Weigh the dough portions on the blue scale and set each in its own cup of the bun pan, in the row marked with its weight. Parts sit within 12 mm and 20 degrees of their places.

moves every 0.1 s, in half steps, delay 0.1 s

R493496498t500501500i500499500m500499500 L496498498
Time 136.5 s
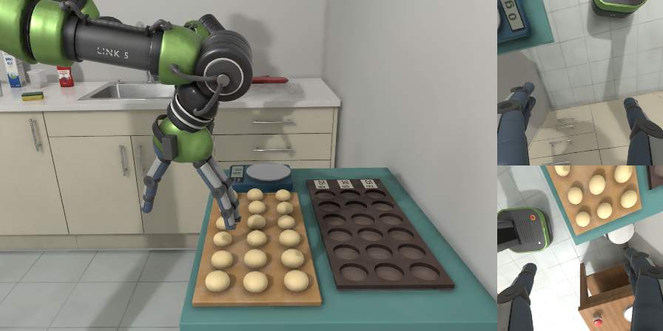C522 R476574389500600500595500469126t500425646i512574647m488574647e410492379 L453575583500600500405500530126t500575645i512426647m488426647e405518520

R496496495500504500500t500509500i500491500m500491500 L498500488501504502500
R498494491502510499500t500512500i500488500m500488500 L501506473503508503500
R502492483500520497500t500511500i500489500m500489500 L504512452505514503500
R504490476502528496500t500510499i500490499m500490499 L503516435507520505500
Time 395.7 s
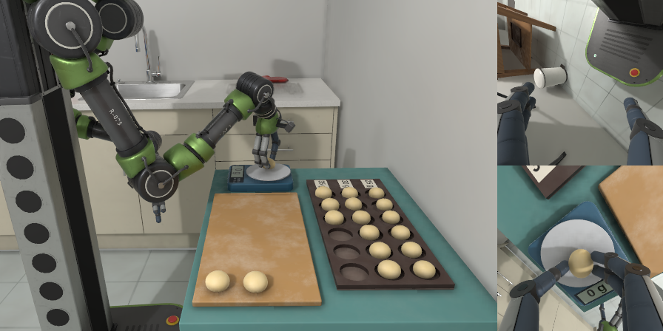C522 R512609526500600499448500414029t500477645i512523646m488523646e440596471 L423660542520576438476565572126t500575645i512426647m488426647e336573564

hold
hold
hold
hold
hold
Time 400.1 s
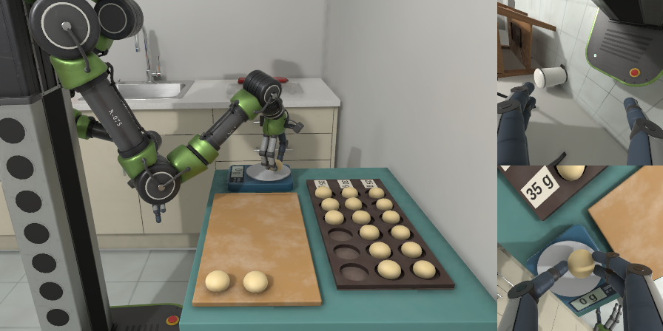C522 R518605514501600500449500414032t500476645i512525646m488525646e443596468 L423660542520576438476565572126t500575645i512426647m488426647e336573564

R548498389
R548500389498500501500
R548498389
R550498391
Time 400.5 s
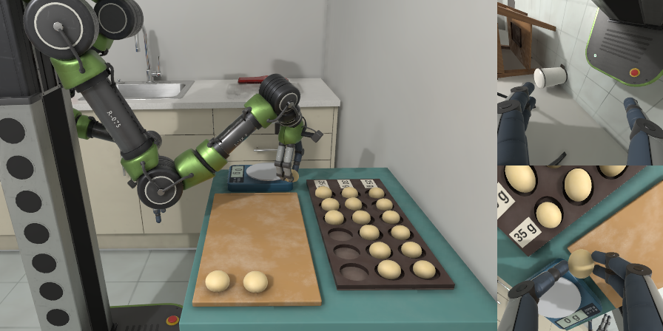C522 R529605491500600500449500414031t500476645i512525646m488525646e449594460 L423660541520576438476565572126t500575645i512426647m488426647e336573564

R550498391
R548500389500498500500
R548498389
R548500389
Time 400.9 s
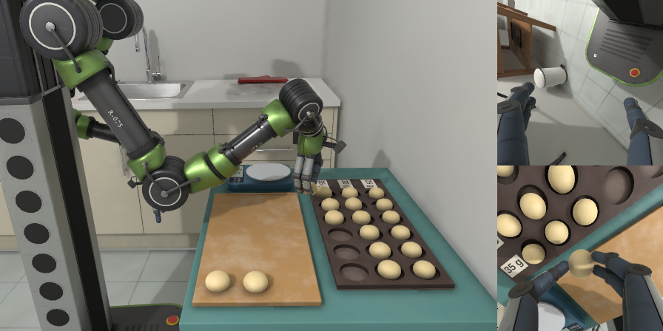C522 R537605474500600500449500414031t500476645i512524646m488524646e454592455 L423660541520576438476565572126t500575645i512426647m488426647e336573564

R548508395i500494499m500493499
R545524400
R536540418
R524554444
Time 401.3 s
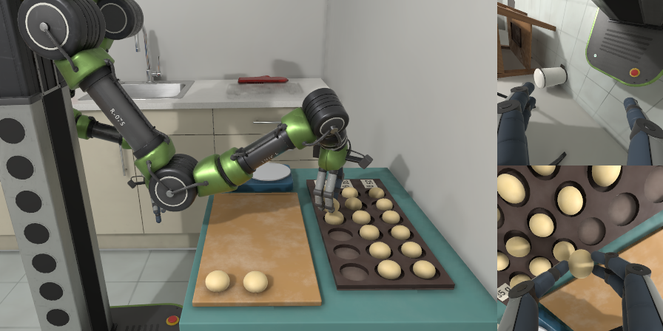C522 R546607454499600501449500414030t500476645i512524646m488524646e460589447 L423660541520576438476565572126t500575645i512426647m488426647e336573564

R511552470
R504540489
R500524497
hold
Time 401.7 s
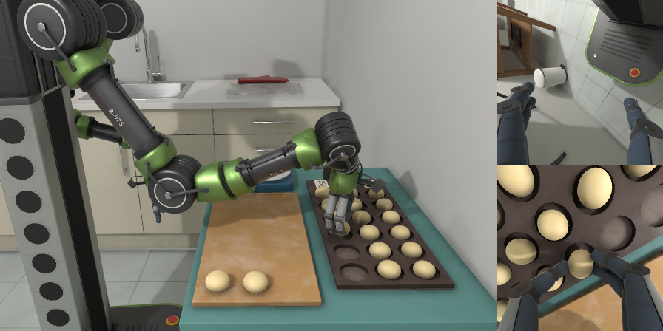C522 R550617446500600500449500414030t500476645i512523646m488523646e460588445 L423660541520576438476565572126t500575645i512426647m488426647e336573564

R497502500
hold
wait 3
R497498503
hold
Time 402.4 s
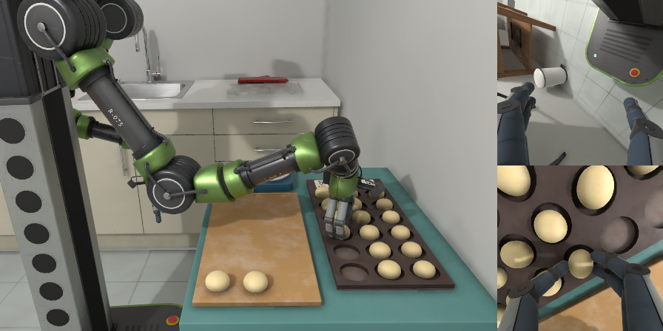C522 R550618446500600500449500414030t500476645i512523646m488523646e460589445 L423660541520576438476565572126t500575645i512426647m488426647e336573564

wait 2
R498496501t500505499m500495499
Rt500502500i500498500m500498500
R497494500t500499500i500501500m500501500
R497490500t500498500i500502500m500502500
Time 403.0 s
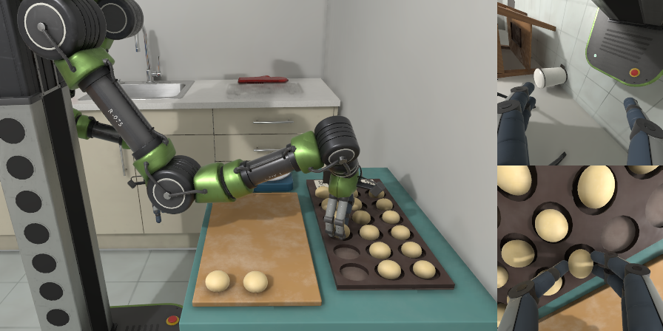C522 R550617446500600500449500414031t500476645i512524646m488524647e460589445 L423660541520576438476565572126t500575645i512426647m488426647e336573564

R496478498t500497500i500504500m500504500
R492464496500502500500t500496500i500505500m500504500
R477446482500506500500t500488500i500512500m500512500
R459438464500510500500t500488500i500511500m500512499
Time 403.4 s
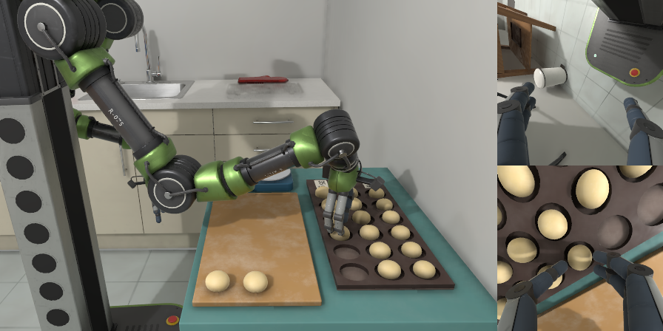C522 R548612445500600500448500414042t500470645i512529646m488529647e460588444 L423660541520576438476565572126t500575645i512426647m488426647e336573564

R437450443500516500500i500509500m500509499
R420470429500518500500m500505500
R409486419500522500500
R407494419500522500500
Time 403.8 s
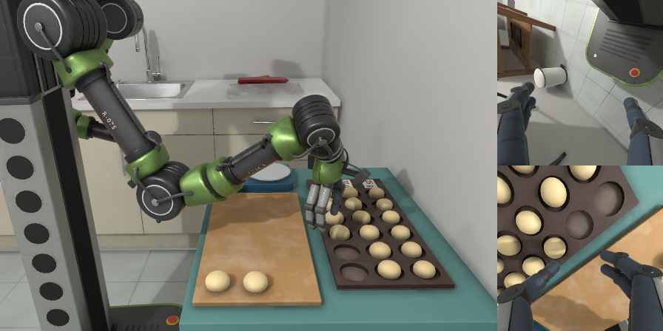C522 R535605433500600500439501421060t500461645i512538646m488538647e453592441 L423660541520576438476565572126t500575645i512426647m488426647e336573564

R407498419498522501500
R407500419498522501500t500499501
R408498418498522501500
R409500419501522502500
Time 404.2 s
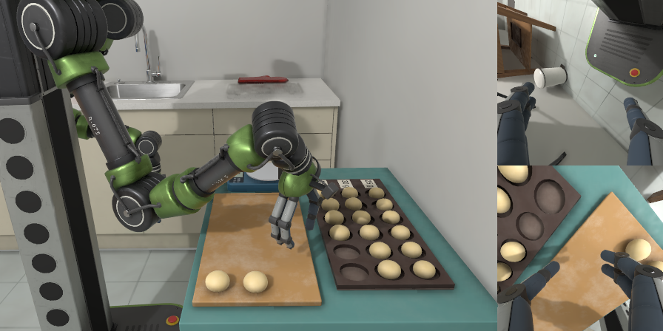C522 R518605418501600500428500430061t500460646i512538646m488539647e441596438 L423660541520576438476565572126t500575645i512426647m488426647e336573564

R415502423501522502500
R422506432498520501500
R441510448498516501500
R456512463498510501500
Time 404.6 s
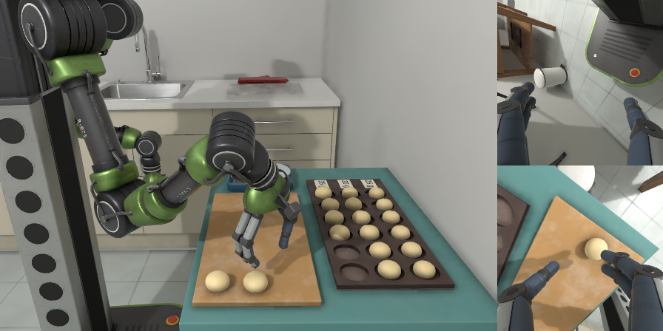C522 R505606406501600500421501439061t500460646i512538646m488539647e434598437 L423660541520576438476565572126t500575645i512426647m488426647e336573564

R475512479
R488510492498502501500
hold
hold
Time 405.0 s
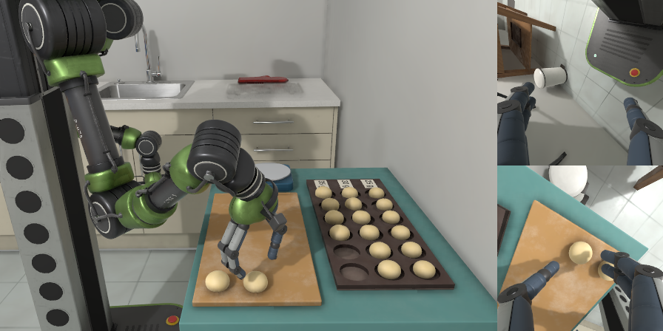C522 R501608402500600500419500442061t500460646i512538646m488539647e431599438 L423660541520576438476565572126t500575645i512426647m488426647e336573564

hold
hold
hold
R500500500
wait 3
R500514500t500505500i500495501m500495500
R502528499
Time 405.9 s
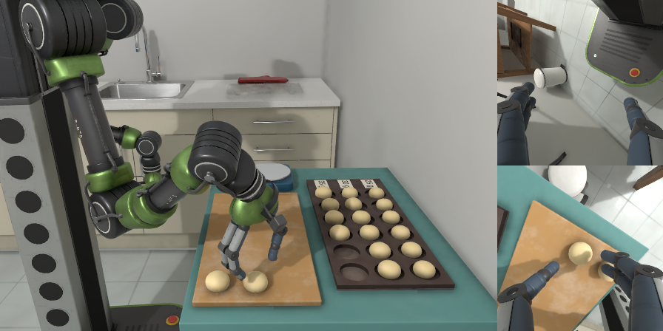C522 R501609402500600500419500442060t500461646i512538646m488538647e431599438 L423660541520576438476565572126t500575645i512426647m488426647e336573564

R502538499t500505500i500495500m500495500
R500538500t500505500i500495500m500495500
R500530500t500502500i500498500m500498500
R500520500t500506498i500495499m500496499
